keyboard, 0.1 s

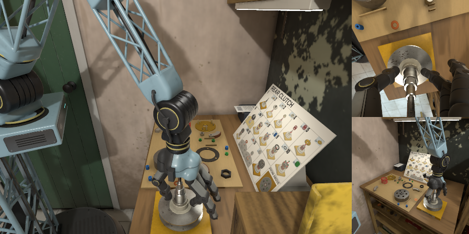R -3 488 437, 1 100 0, 95 -1 -31, 53, tips 0 -40 176, 30 100 174, 0 37 178, -30 101 173. Camera 570, -2 46 89, 100 4 0

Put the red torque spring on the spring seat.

> z10 thumb 0 1 0 ring 0 1 -1
